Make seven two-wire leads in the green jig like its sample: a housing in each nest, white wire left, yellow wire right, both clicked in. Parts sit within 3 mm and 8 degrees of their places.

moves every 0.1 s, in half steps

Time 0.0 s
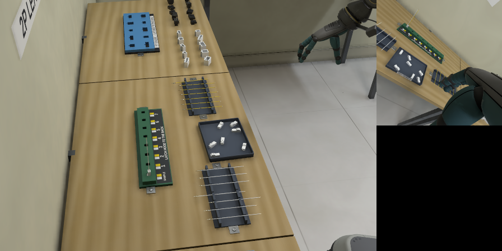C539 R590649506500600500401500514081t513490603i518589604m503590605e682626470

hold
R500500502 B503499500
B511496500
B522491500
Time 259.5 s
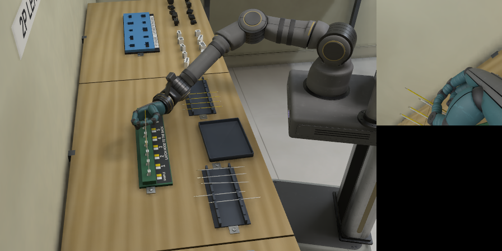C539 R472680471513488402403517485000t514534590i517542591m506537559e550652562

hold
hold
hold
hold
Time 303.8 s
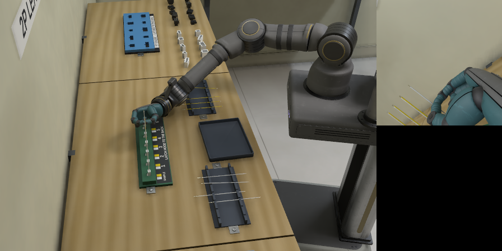C539 R470686480514486402401503485000t515533591i516542592m506538553e551661563

Rt500499500i500501500
R502500504t500498500i500502500
R503498516t500497500i500503500
R506496531504496502500t500495500i499507500m500500502
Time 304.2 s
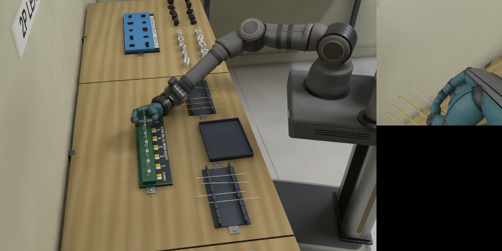C539 R470686481514486402401503485000t515531591i516544592m506538553e551660564

R514496551514486505500t500493500i499509500m500499505
R525500566527472508500t500496499m500500505
R538504575541456513500m500500505
R550508578553442520500m500499504
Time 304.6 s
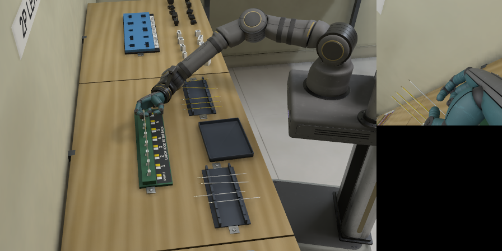C539 R475687492531504405405501469006t515526590i515552592m506537559e552653567

R556510577558434527500i500500499m500499504
R560512577559432535500
R562512575557430541500
R562512575552430546500
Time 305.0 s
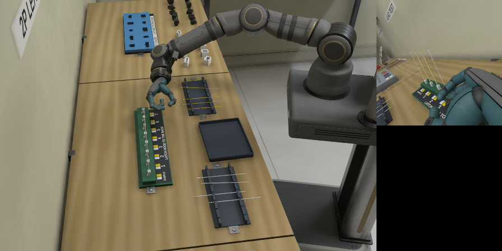C539 R485690504557538427421501439006t515526590i515552591m506536562e551646563

R564512575548430550500
R566514574542430555500
R568514576535430559500
R570516576529430563500
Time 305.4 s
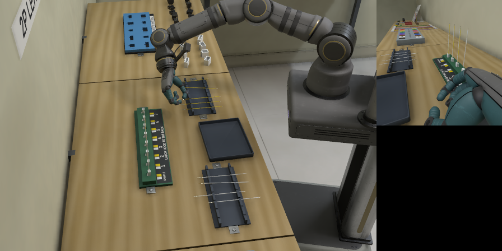C539 R498694519560575470455500411006t515526590i515552591m506536562e553638562

R572516576523430564500
R574516576517432566500
R572516576511432567500
R569518572505436565500
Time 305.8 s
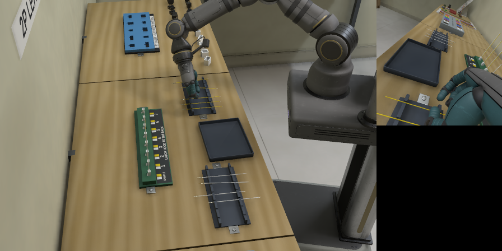C539 R509698533532595497493500400006t515526590i515552591m506536562e562623568

R556514559500448550500
R541510541499464536500
R522506524498480520500
hold
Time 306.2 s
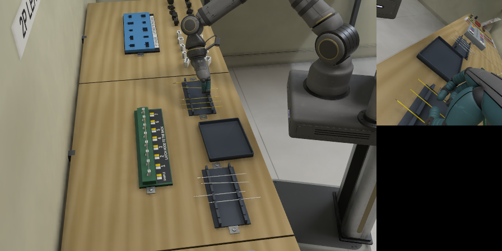C539 R515700540512599502513500401006t515526590i515552591m506536562e571616573

hold
hold
hold
R500508504500500498500
R497520508500502496500
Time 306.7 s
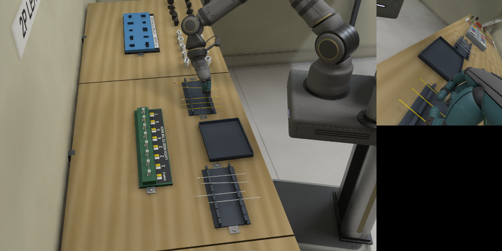C539 R515700540511599502515500401006t515526590i515552591m506536562e571616573

R497536512500504494500
R497546514500506494500t500502500i500498500
R499540512t500505500i500495500
R499528508
